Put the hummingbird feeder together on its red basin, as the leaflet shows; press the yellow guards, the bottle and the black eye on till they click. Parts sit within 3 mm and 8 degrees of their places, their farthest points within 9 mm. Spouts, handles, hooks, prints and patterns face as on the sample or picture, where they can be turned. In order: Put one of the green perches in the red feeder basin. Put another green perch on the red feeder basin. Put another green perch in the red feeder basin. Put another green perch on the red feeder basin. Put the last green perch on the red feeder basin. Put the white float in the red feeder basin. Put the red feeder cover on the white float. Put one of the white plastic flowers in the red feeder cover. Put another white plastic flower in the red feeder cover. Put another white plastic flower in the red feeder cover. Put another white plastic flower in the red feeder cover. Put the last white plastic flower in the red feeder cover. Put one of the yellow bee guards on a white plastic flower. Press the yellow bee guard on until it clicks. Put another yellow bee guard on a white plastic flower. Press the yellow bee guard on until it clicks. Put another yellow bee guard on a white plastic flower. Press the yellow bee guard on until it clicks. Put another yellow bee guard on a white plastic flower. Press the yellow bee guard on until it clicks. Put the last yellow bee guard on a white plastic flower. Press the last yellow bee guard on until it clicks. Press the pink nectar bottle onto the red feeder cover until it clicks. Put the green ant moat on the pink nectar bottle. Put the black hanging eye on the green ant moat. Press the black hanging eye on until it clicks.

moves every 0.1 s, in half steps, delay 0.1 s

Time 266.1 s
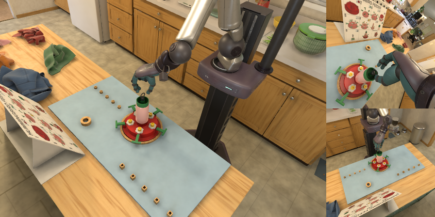C546 R493650419496600506403494524028t515525625i524570627m506565624r490540566l479539560e558541468

Rt500467498i495532497m500480456
Rt501474496i494522495m501492464
Rt500485497i495511497m501499483
Rm500500495
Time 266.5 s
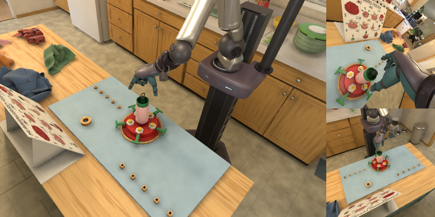C546 R493650419496600506403494524067t515491624i517603625m506543578r490540566l479539560e558541468

Rm500500497
Rt500508501i499496501m500501497
R501498502498510499500t500512501i499488501
R501498502496522499500t500515501i499488501
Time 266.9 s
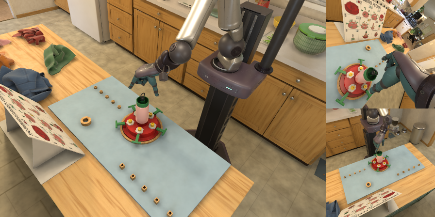C546 R493650419496600506403494524066t515492624i515601625m506543574r490540566l479539560e558541468

R499498502496534499500t500513500i500490500
R499498502494538498500t500513500i500491499
R499498502494540498500t500513500i500490500e474512487
R501498502494542498500t500513500i500489500
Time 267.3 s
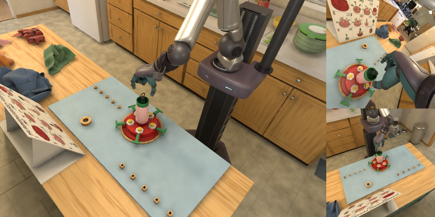C546 R493650419497600504409496541042t515509624i515587625m506544574r490540566l479539560e556542466

R501498504494542498500t500511500i500488500
R499498502494542498500t500509500i500488500
R499498502497538497500t500508500i500487500
R499498502497536497500t500508500i500488500
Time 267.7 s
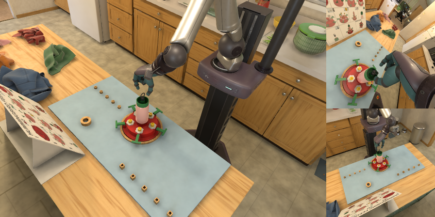C546 R493650419499600501421498561022t515522624i515573626m506544574r490540566l479539560e552544464

R501498504499526498500t500508500i500494500
Rt500503500i500495500
Rt500504500
Rt501502499i501494499l500500499
